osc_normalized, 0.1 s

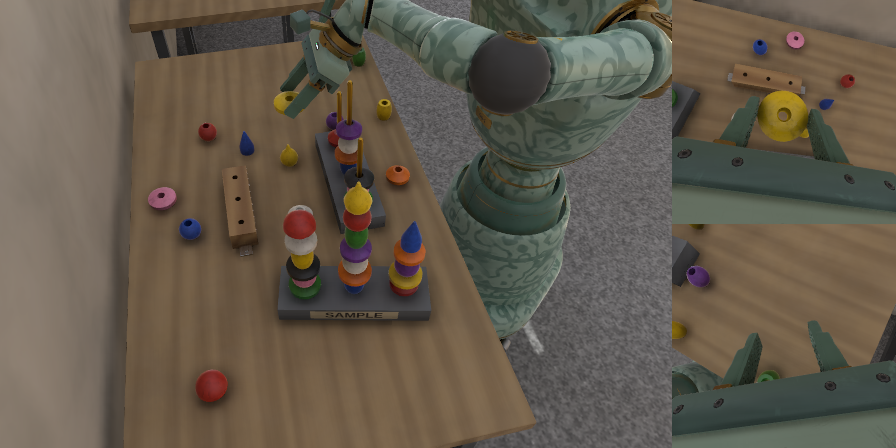R 353 -400 112, 56 30 -77, 47 -88 0, 54. L 578 -8 241, 63 -12 -77, -19 -98 0, 56. Base. Camera 768 720 826, -22 -58 -78, -93 36 0

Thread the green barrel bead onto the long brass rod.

[-0.115, -0.013, -0.059, 0.005, 0.005, 0.091, 0.02, -0.113, -0.084, -0.009, -0.001, -0.001, 0.009, 0.05, 0.000, 0.000, 0.000]
